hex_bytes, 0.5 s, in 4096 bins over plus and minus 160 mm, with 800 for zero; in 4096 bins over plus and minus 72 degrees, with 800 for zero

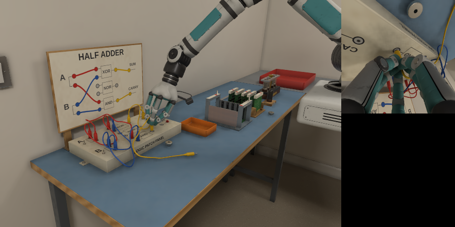R -57 360 884, -36 89 -27, -68 -45 -58, 9, tips 0 -8 148, 5 2 142, 8 13 149, -9 12 150, -5 2 143. Base. Camera 440, 0 35 94, 100 -1 0

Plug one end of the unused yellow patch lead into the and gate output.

8038077F7800800800FFF800800800800800800800800800800800800800800800800800800
